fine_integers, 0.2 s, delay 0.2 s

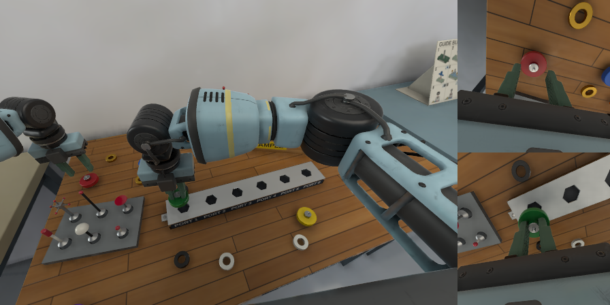R 447 82 104, 0 -1 -100, 0 -100 1, 17. L 604 397 68, 0 -1 -100, 22 -98 1, 43. Base. Head -8 45. Camera 168 -12 518, 70 -10 -71, -14 -99 0
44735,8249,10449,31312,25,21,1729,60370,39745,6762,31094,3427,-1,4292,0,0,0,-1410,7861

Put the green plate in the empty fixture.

44845,8131,8291,31305,24,20,0,60361,39758,6747,31092,3429,-3,4292,3,3,0,-1407,7860
